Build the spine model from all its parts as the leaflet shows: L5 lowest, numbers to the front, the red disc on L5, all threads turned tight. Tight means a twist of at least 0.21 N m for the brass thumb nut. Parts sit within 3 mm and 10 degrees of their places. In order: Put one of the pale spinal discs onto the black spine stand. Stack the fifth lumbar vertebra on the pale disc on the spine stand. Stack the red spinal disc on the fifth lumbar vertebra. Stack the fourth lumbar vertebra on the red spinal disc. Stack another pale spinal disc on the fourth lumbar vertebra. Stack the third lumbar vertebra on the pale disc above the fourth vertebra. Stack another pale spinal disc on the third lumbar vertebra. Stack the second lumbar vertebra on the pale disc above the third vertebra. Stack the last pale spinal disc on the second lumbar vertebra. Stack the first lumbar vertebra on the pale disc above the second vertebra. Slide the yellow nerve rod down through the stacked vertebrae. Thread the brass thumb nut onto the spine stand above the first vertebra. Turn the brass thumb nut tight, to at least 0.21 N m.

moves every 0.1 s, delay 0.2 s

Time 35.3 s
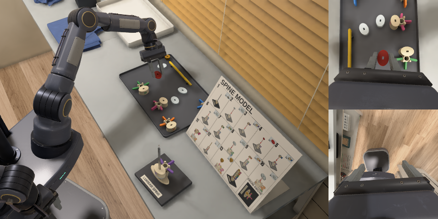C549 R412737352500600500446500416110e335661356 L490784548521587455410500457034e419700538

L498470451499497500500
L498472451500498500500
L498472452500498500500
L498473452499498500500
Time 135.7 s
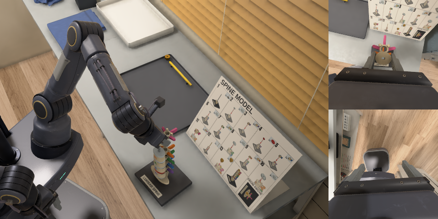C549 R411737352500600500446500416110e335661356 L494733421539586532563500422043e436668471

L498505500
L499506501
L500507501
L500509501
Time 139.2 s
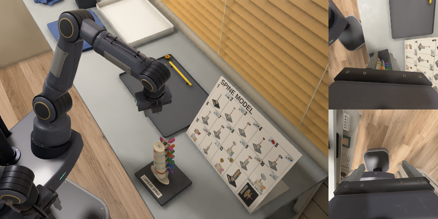C549 R412737352500600500446500416110e335661356 L486733452491598519589499545031e426664485

L509507533494464494497
L510508534495465493500
L511509534496465492500
L512510534498464492500
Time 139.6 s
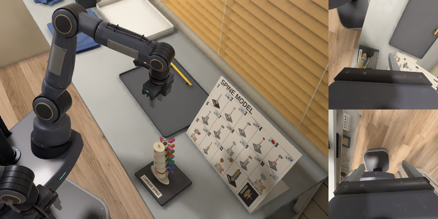C549 R412737352500600500446500416110e335661356 L489735464491599506560500580031e422664488

L513511535499464492500
L515512536500464491500
L515512536500465491500
L515513536501465492500
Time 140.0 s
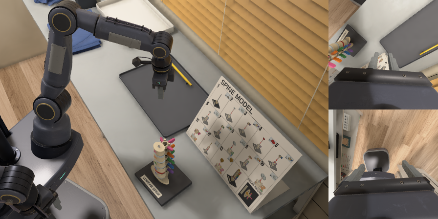C549 R412737352500600500446500416110e335661356 L495740479501600500511500599028e419663490

L516515537503464492500
L517516538504464492500
L516517537505465492500
L517518538506464493500
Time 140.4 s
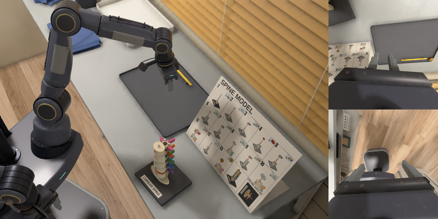C549 R412737352500600500446500416110e335661356 L503747496513599507454500589028e422664490

L517519538506464494500
L518521539507464495500
L518522538508464496500e536519495
L518522538509464497500
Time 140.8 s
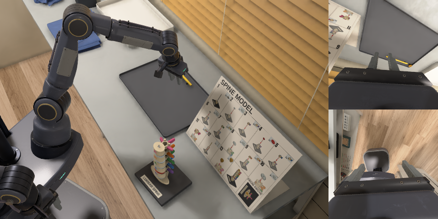C549 R412737352500600500446500416110e335661356 L511755512514597522416500553028e433669488

L517524538509464498500
L518525537509465499500
L519526536509465500500
L517524532508468501500
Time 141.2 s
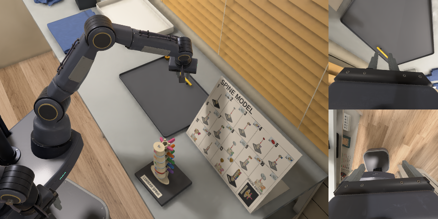C549 R412737352500600500446500416110e335661356 L519765528501592538400499503028e452682486

L515523528507471501500
L511524522505477501500
L507525515503484501500
L504519508502492500500
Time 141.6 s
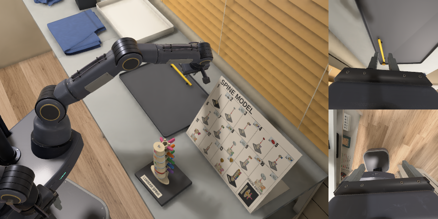C549 R412737352500600500446500416110e335661356 L526776542480588543409500458028e469708488

L501513504
L500506501
L499502500
L499500499500500500500
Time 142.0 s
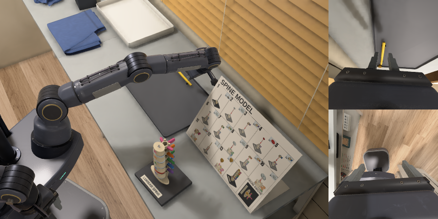C549 R412737352500600500446500416110e335661356 L528784545474587543414500449028e472718490

hold
hold
hold
hold
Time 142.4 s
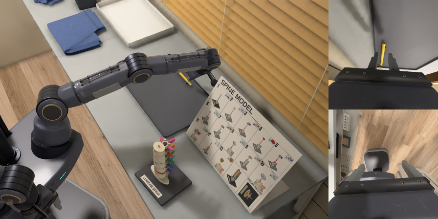C549 R412737352500600500446500416110e335661356 L528785545474587543414500449028e472718490

hold
hold
L498498499
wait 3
L499503500
L499508500
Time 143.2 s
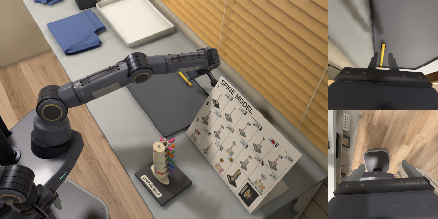C549 R412737352500600500446500416110e335661356 L528785544474587543414500449028e472718490

L498516500
L497521500
L498520500
L499516500
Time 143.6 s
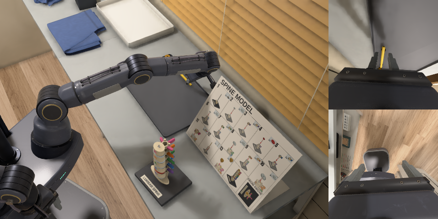C549 R412737352500600500446500416110e335661356 L528790545474587543414500449028e472720490

L499511499
L499507499
L499503499
L499501500
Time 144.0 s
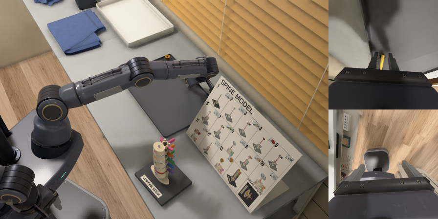C549 R412737352500600500446500416110e335661356 L528796545474587543414500449028e473723491

hold
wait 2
L499499500500501500472
hold
hold
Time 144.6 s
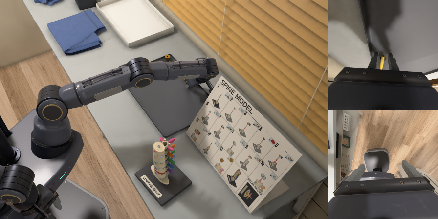C549 R412737352500600500446500416110e335661356 L528797545474587543414500449028e473724491

L498498499
hold
hold
L499499500
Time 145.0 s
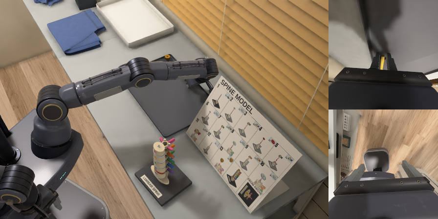C549 R412737352500600500446500416110e335661356 L528797545475587543414500450010e473723490

hold
L499496500
L499491500
L498482498500500499500
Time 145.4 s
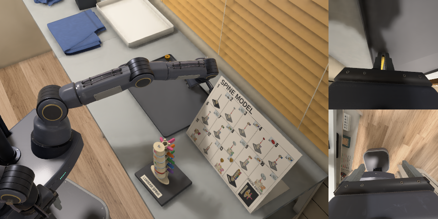C549 R412737352500600500446500416110e335661356 L528797545474587543414500449009e473724490

L497471496499500499500
L494461490497500498500
L489456482495501497500
L486454475493502496500
